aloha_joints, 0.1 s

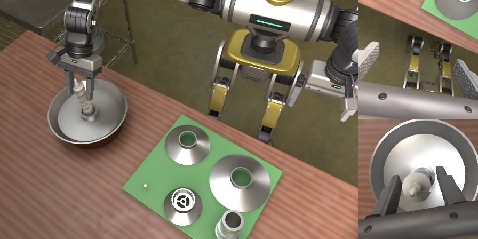R joints 133 79 -122 98 -89 76 18, 476 -447 1027, 42 -1 -91, -1 -100 1, 52. L joints 127 41 -94 101 -58 105 -118, 382 168 1139, 0 0 -100, 0 -100 0, 110. Torso joints 369. Base. Camera 893 12 1745, -51 -19 -84, -35 94 0
[2.220, 0.724, -1.642, 1.755, -1.017, 1.828, -2.055, 1.00, 2.330, 1.374, -2.134, 1.706, -1.552, 1.322, 0.322, 0.47, 0.369, 0.000, 0.000, 0.000]

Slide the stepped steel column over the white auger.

[2.221, 0.724, -1.641, 1.756, -1.017, 1.828, -2.054, 1.00, 2.347, 1.386, -2.121, 1.718, -1.552, 1.352, 0.324, 0.47, 0.369, 0.000, 0.000, 0.000]
